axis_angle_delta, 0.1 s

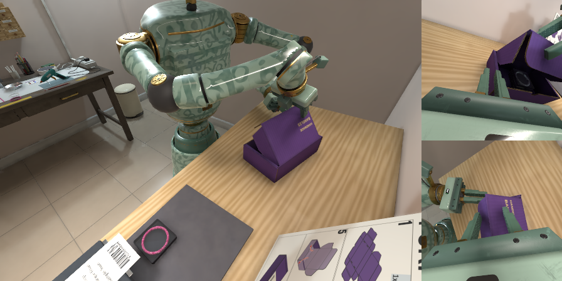R 564 50 155, -10 56 -82, 99 0 -12, 48. L 528 124 73, 93 -22 -30, -16 -96 21, 12. Base. Camera 830 -464 475, -64 44 -63, 61 79 -7

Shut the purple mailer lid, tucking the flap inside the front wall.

right position: 0.2 0.0 -0.3; rotation: -0.78 0.00 -0.62 0.2; gripper: 4.7
left position: 0.0 -0.1 -0.8; rotation: 0.31 0.95 -0.08 1.2; gripper: 1.2
base: 0.0 0.0 0.0
